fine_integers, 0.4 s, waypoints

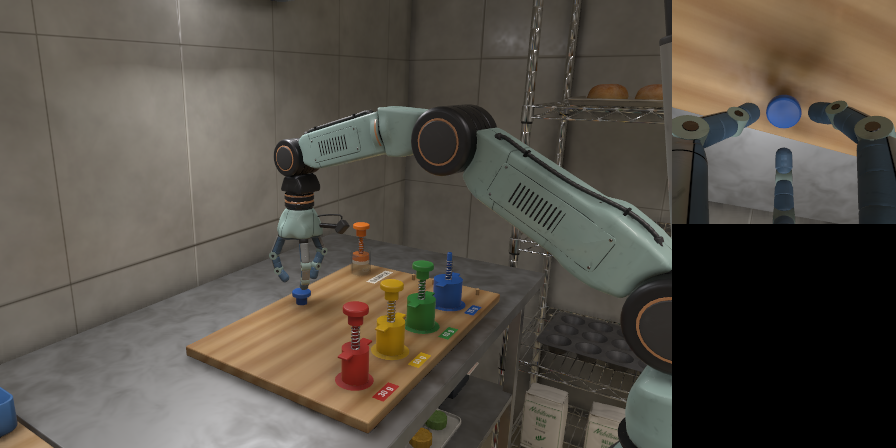R 630 -25 81, -1 0 -100, 10 99 0, 52, tips 0 -34 147, 29 17 147, -30 17 147. Base. Camera -92 721 477, 62 -74 -26, -76 -64 0
62967,-2451,8132,-1605,-31302,-32,5171,0,-3358,14656,2935,1696,14699,-2955,1697,14694,0,0,0

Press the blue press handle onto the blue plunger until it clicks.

62949,-2468,5037,-1604,-31305,-33,5157,0,-3289,14639,2981,1662,14695,-2952,1684,14699,-20,17,0
